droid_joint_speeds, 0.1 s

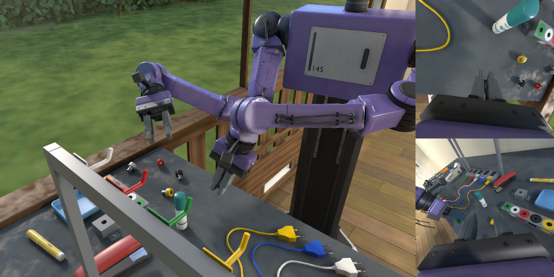R joints 41 -15 -128 104 -36 151 -122, 571 -336 153, 66 61 -45, 59 -78 -20, 36. L joints 76 -8 97 54 47 83 35, 565 -165 52, 18 -28 -94, -9 -96 27, 11. Torso joints 783. Camera 1092 118 548, -74 -44 -51, -51 86 -1

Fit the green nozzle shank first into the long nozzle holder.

[-0.18, -0.01, 0.03, 0.02, 0.47, -0.07, -0.54, 0.61, -0.11, -0.01, 0.27, -0.06, 0.07, -0.12, 0.44, 0.93, 0.000]
